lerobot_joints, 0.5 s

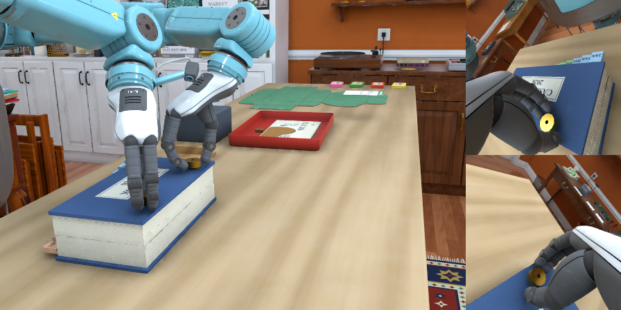R joints 114 4 -114 79 84 -99 139, 552 -88 88, 0 -1 -100, 38 -93 0, 32, tips 16 23 124, 24 71 125, 7 71 125. L joints 98 12 -91 45 126 -91 -94, 556 74 89, 0 0 -100, 61 79 0, 30, tips 14 -24 124, 24 -69 125, 6 -70 125. Torso joints 254. Base. Camera 835 -640 309, -27 92 -27, 96 28 -2
{"right_j1.pos": 114.1, "right_j2.pos": 4.0, "right_j3.pos": -114.1, "right_j4.pos": 79.3, "right_j5.pos": 84.5, "right_j6.pos": -99.0, "right_j7.pos": 139.1, "right_grip.pos": 34, "right_thumb_x.pos": 15.5, "right_thumb_y.pos": 23.1, "right_thumb_z.pos": 124.0, "right_index_x.pos": 24.0, "right_index_y.pos": 70.6, "right_index_z.pos": 125.4, "right_middle_x.pos": 6.7, "right_middle_y.pos": 70.6, "right_middle_z.pos": 125.4, "left_j1.pos": 98.3, "left_j2.pos": 11.9, "left_j3.pos": -90.5, "left_j4.pos": 44.9, "left_j5.pos": 126.3, "left_j6.pos": -91.3, "left_j7.pos": -94.5, "left_grip.pos": 32, "left_thumb_x.pos": 14.2, "left_thumb_y.pos": -24.4, "left_thumb_z.pos": 124.1, "left_index_x.pos": 23.9, "left_index_y.pos": -69.4, "left_index_z.pos": 124.8, "left_middle_x.pos": 6.1, "left_middle_y.pos": -69.9, "left_middle_z.pos": 124.9, "t1.pos": 253.7, "forward.pos": 0.0, "left.pos": 0.0, "turn_left.pos": 0.0}

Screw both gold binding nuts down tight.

{"right_j1.pos": 116.9, "right_j2.pos": 10.2, "right_j3.pos": -114.9, "right_j4.pos": 92.1, "right_j5.pos": 76.0, "right_j6.pos": -90.2, "right_j7.pos": 127.3, "right_grip.pos": 34, "right_thumb_x.pos": 15.7, "right_thumb_y.pos": 22.6, "right_thumb_z.pos": 124.0, "right_index_x.pos": 23.5, "right_index_y.pos": 70.8, "right_index_z.pos": 125.4, "right_middle_x.pos": 6.7, "right_middle_y.pos": 70.8, "right_middle_z.pos": 125.4, "left_j1.pos": 100.0, "left_j2.pos": 22.7, "left_j3.pos": -93.2, "left_j4.pos": 63.9, "left_j5.pos": 126.0, "left_j6.pos": -73.0, "left_j7.pos": -71.0, "left_grip.pos": 33, "left_thumb_x.pos": 15.3, "left_thumb_y.pos": -23.4, "left_thumb_z.pos": 124.1, "left_index_x.pos": 23.8, "left_index_y.pos": -70.4, "left_index_z.pos": 124.8, "left_middle_x.pos": 6.1, "left_middle_y.pos": -70.6, "left_middle_z.pos": 124.9, "t1.pos": 252.2, "forward.pos": 0.0, "left.pos": 0.2, "turn_left.pos": 0.0}
